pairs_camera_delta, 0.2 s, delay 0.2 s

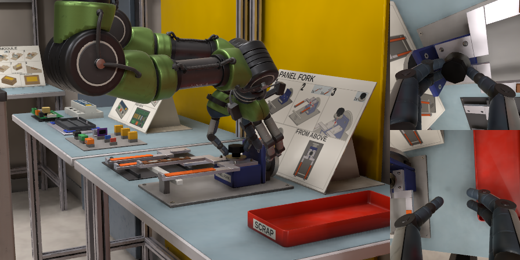R 149 38 1350, 33 80 50, 47 32 -82, 40, tips 0 -29 145, 12 28 147, -12 28 147. L 102 44 1602, 25 95 20, -97 26 -3, 35, tips 0 27 144, 12 -25 146, -12 -25 146. Base. Camera 439, -1 -98 -18

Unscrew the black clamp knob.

R: position x=+0 y=+0 z=+0 grip=+1 thumb thumb_x=+0 thumb_y=+0 thumb_z=+0 index index_x=+0 index_y=+0 index_z=-1 middle middle_x=+0 middle_y=+0 middle_z=-1 | L: position x=+2 y=-1 z=-1 rotation rx=-0.7 ry=-58.2 rz=-10.9 grip=-14 thumb thumb_x=+0 thumb_y=-28 thumb_z=-12 index index_x=+0 index_y=+21 index_z=-8 middle middle_x=+0 middle_y=+21 middle_z=-8 | base forward=+0 left=+0 turn_left=+0.0
